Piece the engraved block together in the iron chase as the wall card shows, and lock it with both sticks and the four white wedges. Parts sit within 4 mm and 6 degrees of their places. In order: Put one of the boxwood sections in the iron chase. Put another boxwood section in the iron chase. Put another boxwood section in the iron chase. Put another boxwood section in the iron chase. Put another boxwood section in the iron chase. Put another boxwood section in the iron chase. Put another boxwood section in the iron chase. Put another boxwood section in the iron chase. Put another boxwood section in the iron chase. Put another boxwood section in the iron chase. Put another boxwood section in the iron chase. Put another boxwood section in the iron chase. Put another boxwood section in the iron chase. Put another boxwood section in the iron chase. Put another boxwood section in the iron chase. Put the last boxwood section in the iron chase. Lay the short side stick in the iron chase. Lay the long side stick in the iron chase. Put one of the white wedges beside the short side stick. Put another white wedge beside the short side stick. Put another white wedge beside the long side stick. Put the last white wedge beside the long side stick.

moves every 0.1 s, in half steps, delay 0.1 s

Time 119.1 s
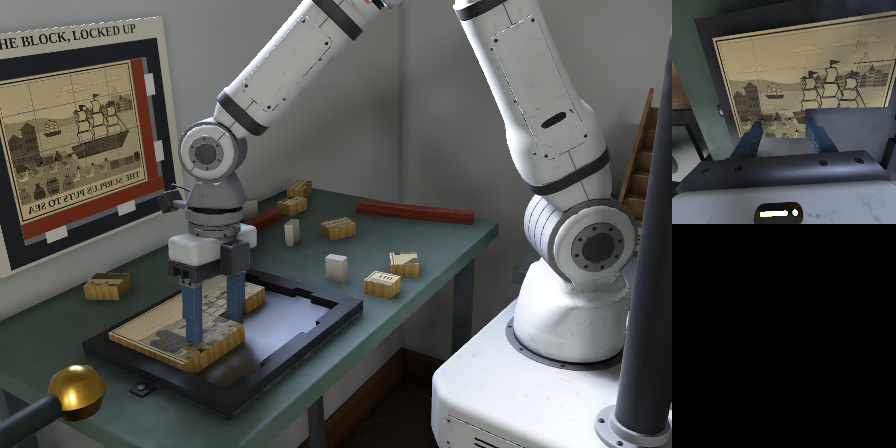C522 R454606433492599488557514581062e532490443

R483466517502494499500
R465460532504490500500
R444464551504484500500
R426474566506478498500
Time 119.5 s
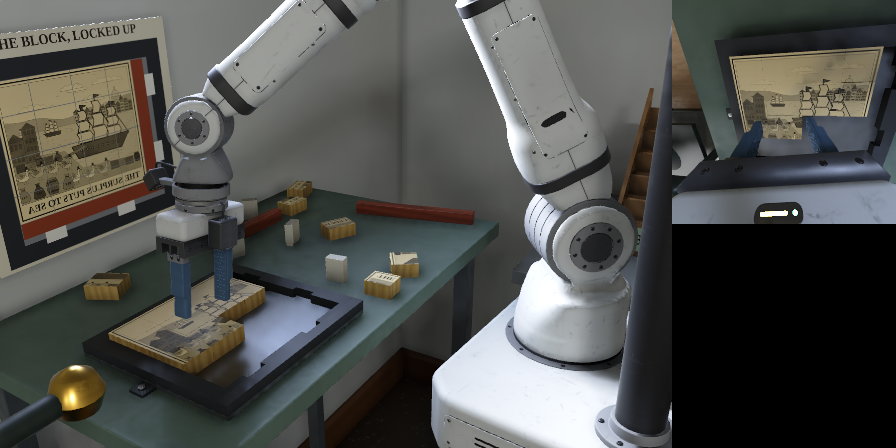C522 R449599438492599490552513584062e533490444

R412486580507474497500
R407496584509474497500
R406500586510474498500
R406502584508474499500
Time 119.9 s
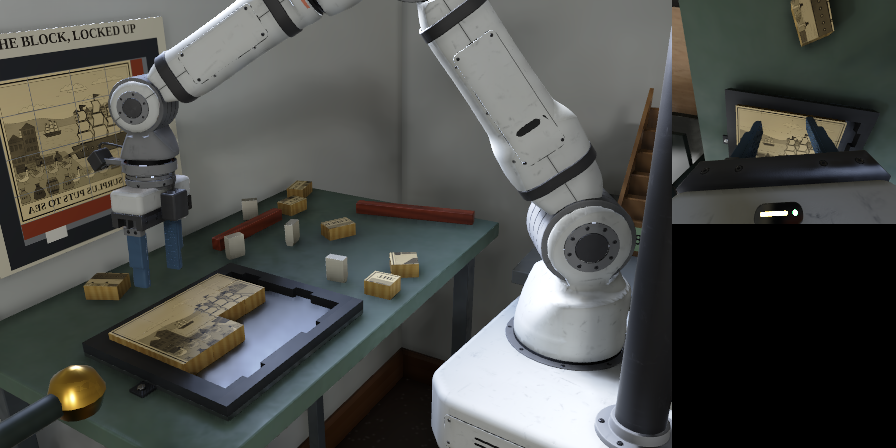C522 R431596455496600494535507593062e520497450

R409506583507474497500
R415510576507476497500
R431512562506480498500
R451510546504486499500
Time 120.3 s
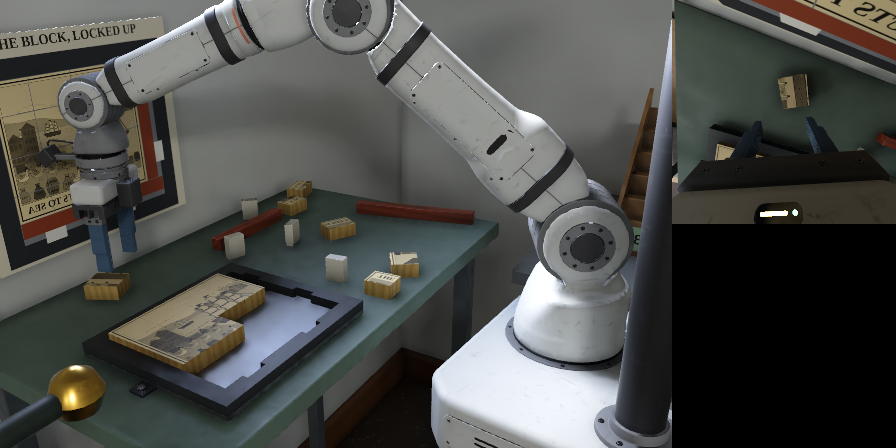C522 R412598472499600499518502598062e503511457

R473508525503492501500
R488506509503496501500
R496502501
R498502501500500500500
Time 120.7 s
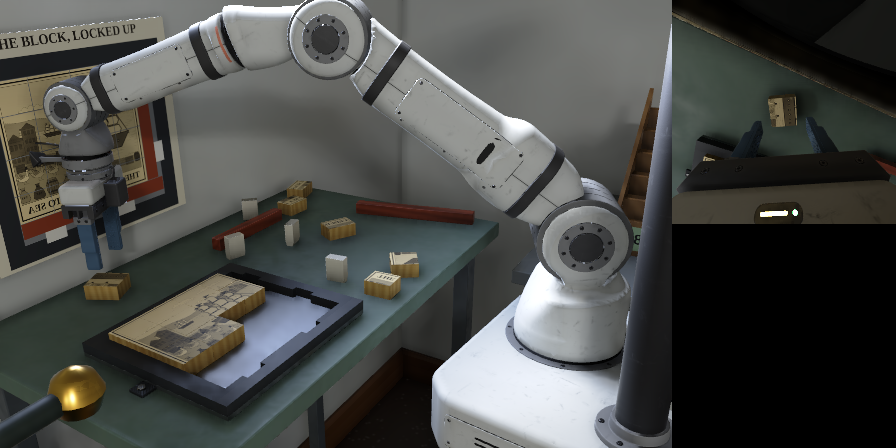C522 R407600477500600500512500599062e496519460

R500502500
hold
hold
hold
R502512499
